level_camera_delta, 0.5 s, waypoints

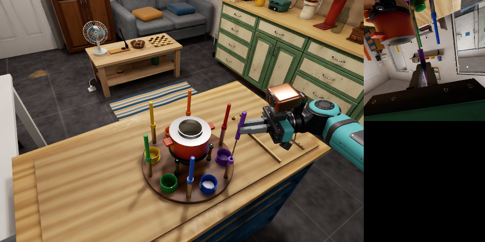R 191 443 454, -99 14 -7, 8 0 -100, 12. Camera 726, 2 68 73, 100 -3 0

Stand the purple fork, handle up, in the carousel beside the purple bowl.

R500569499500500500488
